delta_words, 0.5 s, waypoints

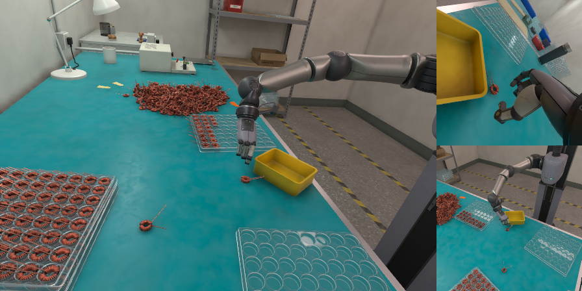R 122 389 621, 0 100 0, -5 0 -100, 26, tips 14 13 90, 13 66 92, 6 37 62, -9 34 56. Camera 449, 5 49 87, 99 -11 0

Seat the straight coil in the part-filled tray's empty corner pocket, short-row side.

R right 6 down 19 near 26 ccw 1 open 1t500500500i500500500m500500500r500500500
